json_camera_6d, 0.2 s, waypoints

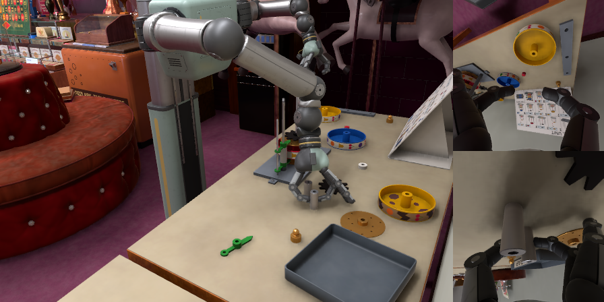R 240 139 988, 6 99 -9, 99 -7 -13, 15, tips 0 -19 128, 23 92 138, 0 14 130, -23 92 138. L 398 -327 1565, 24 97 -6, 87 -19 45, 41, tips 0 30 129, 23 -103 129, 0 -29 130, -23 -103 129. Base. Camera 1385, -6 -90 -43
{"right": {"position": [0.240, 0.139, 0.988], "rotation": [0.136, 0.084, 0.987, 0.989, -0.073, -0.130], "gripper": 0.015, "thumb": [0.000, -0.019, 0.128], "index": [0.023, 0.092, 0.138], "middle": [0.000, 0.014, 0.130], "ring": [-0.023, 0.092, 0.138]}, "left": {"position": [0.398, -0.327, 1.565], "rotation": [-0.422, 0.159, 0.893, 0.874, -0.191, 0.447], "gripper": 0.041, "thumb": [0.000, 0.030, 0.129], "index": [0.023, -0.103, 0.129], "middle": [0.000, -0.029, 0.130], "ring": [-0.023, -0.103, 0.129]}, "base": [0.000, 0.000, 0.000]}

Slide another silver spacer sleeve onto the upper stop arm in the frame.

{"right": {"position": [0.240, 0.140, 0.988], "rotation": [0.135, 0.083, 0.987, 0.989, -0.073, -0.130], "gripper": 0.000, "thumb": [0.000, -0.007, 0.123], "index": [0.023, 0.084, 0.142], "middle": [0.000, -0.005, 0.119], "ring": [-0.023, 0.085, 0.142]}, "left": {"position": [0.399, -0.327, 1.565], "rotation": [-0.422, 0.158, 0.893, 0.874, -0.191, 0.447], "gripper": 0.041, "thumb": [0.000, 0.030, 0.129], "index": [0.023, -0.103, 0.129], "middle": [0.000, -0.028, 0.130], "ring": [-0.023, -0.102, 0.130]}, "base": [0.000, 0.000, 0.000]}
